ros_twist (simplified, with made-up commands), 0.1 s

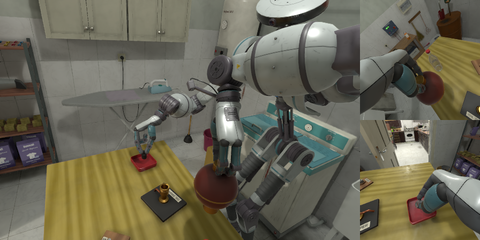R 652 -60 76, 11 55 -83, 97 -24 -3, 0, tips 22 46 152, 25 70 155, 9 56 79. L 508 334 290, -1 1 -100, -17 -99 0, 27, tips 19 -33 153, 29 -81 155, 5 -80 154. Camera 778 709 639, -31 -83 -45, -95 31 9

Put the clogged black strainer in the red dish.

right_twist: {linear: {x: 0.002, y: 0.002, z: -0.013}, angular: {x: 0.00, y: 0.00, z: 0.00}}
right_gripper: {position: 0.000}
right_thumb: {thumb_x: 0.000, thumb_y: 0.000, thumb_z: 0.000}
right_index: {index_x: 0.000, index_y: 0.000, index_z: 0.000}
right_middle: {middle_x: 0.000, middle_y: 0.000, middle_z: 0.000}
left_twist: {linear: {x: 0.000, y: 0.000, z: 0.000}, angular: {x: 0.00, y: 0.00, z: 0.00}}
left_gripper: {position: 0.012}
left_thumb: {thumb_x: 0.000, thumb_y: 0.000, thumb_z: 0.000}
left_index: {index_x: 0.000, index_y: 0.000, index_z: 0.000}
left_middle: {middle_x: 0.000, middle_y: 0.000, middle_z: 0.000}
